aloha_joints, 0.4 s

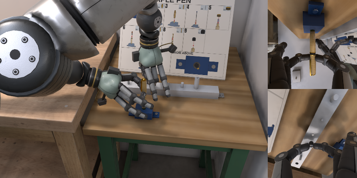R joints -39 125 10 108 -50 15 -70, 455 -463 869, 0 0 -100, -95 -32 0, 8, tips 0 -16 129, 23 96 135, 0 9 131, -23 97 134. L joints 69 -13 -101 82 -11 -9 -23, 340 -440 915, -6 -93 -37, 99 -10 9, 9, tips 0 15 129, 23 -77 145, 0 -12 130, -23 -77 145. Torso joints 691. Base. Camera -276 -383 1405, 79 -3 -61, -6 -100 -4
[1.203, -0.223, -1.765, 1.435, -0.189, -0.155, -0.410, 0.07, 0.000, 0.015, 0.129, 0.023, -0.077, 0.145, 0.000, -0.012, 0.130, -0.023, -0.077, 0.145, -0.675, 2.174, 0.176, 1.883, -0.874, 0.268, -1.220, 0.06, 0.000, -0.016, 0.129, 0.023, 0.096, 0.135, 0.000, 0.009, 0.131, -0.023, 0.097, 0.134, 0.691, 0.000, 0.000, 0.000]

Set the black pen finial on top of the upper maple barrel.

[1.205, -0.223, -1.767, 1.434, -0.189, -0.156, -0.413, 0.00, 0.000, 0.000, 0.121, 0.023, -0.078, 0.145, 0.000, 0.017, 0.103, -0.023, -0.078, 0.145, -0.410, 2.212, 0.093, 1.954, -0.973, 0.392, -1.471, 0.00, 0.000, -0.010, 0.126, 0.023, 0.087, 0.140, 0.000, 0.001, 0.126, -0.023, 0.088, 0.140, 0.691, 0.000, 0.000, 0.000]
